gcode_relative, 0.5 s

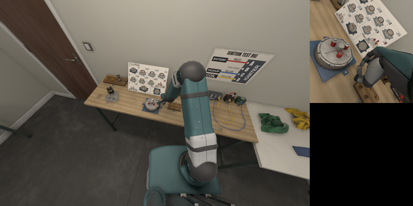R 585 110 101, 0 0 -100, 98 18 0, 6, tips 18 31 107, 19 60 109, 6 44 63. Base. Head 1 54. Camera 13 174 876, 59 1 -81, 2 -100 0

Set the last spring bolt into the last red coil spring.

G91 G1 X6.3 Y68.2 Z-14.4 A0.0 B0.2 C6.7 S0.0
